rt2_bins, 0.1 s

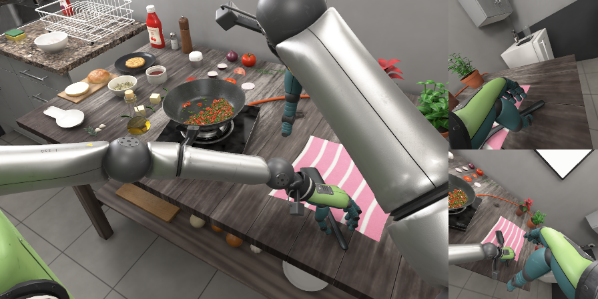R 528 -210 405, 0 0 -100, 100 0 0, 96, tips 15 -12 123, 21 106 124, 4 106 125, -13 107 122, -28 104 102. L 623 -300 32, 1 -33 -94, -63 73 -26, 40, tips 15 -19 124, 21 -74 125, 4 -74 125, -13 -75 122, -28 -77 109. Camera 103 -391 728, 57 48 -67, 61 -79 -6

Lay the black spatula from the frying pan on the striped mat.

0 128 128 128 128 128 128 0 128 128 128 128 128 128 128 128 128 128 128 128 128 128 128 128 128 135 128 128 128 148 128 128 128 128 128 128 128 128 128 128 128 128 128 128 128
